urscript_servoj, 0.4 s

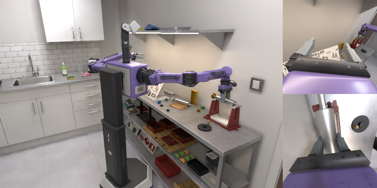R joints 117 78 61 70 52 109 60, 468 -645 186, -4 -16 -99, -97 26 0, 44. L joints 114 104 84 131 -27 -34 140, 463 249 435, 65 -76 -7, -76 -64 -7, 94. Torso joints 815. Base. Camera -835 -1153 691, 63 70 -33, 74 -68 -2
servoj([2.0392, 1.3640, 1.0559, 1.2149, 0.8994, 1.9050, 1.0487]) # right
rq_move(137) # right
servoj([1.9851, 1.8165, 1.4701, 2.2904, -0.4710, -0.5943, 2.4488]) # left
rq_move(0) # left
set_torso([0.815])
set_base([0.000, 0.000, 0.0000])

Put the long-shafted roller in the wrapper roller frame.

servoj([1.9721, 1.3722, 1.0490, 1.2262, 0.9575, 1.8025, 1.1140]) # right
rq_move(164) # right
servoj([1.9869, 1.8219, 1.4682, 2.2911, -0.4652, -0.5979, 2.4439]) # left
set_base([0.000, 0.000, -0.0001])
